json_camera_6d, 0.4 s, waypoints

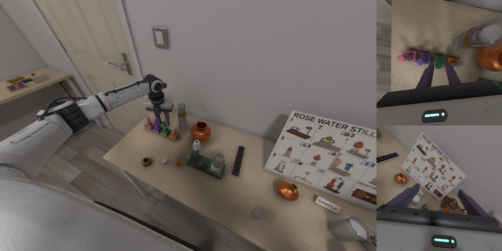R 573 201 202, 27 -18 95, 91 -27 -31, 128. L -138 -15 722, 3 61 79, 99 8 -9, 36. Base. Head 20 46. Camera 1341, 0 -70 -72
{"right": {"position": [0.573, 0.201, 0.202], "rotation": [-0.311, -0.946, -0.092, 0.912, -0.269, -0.309], "gripper": 0.128}, "left": {"position": [-0.138, -0.015, 0.722], "rotation": [0.119, -0.788, 0.604, 0.993, 0.079, -0.093], "gripper": 0.036}, "base": [0.000, 0.000, 0.000], "head": [0.341, 0.797]}

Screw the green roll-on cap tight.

{"right": {"position": [0.573, 0.201, 0.202], "rotation": [-0.311, -0.946, -0.093, 0.912, -0.270, -0.308], "gripper": 0.128}, "left": {"position": [-0.139, -0.014, 0.721], "rotation": [-0.597, -0.574, 0.560, 0.802, -0.425, 0.419], "gripper": 0.036}, "base": [0.000, 0.000, 0.000], "head": [0.340, 0.797]}
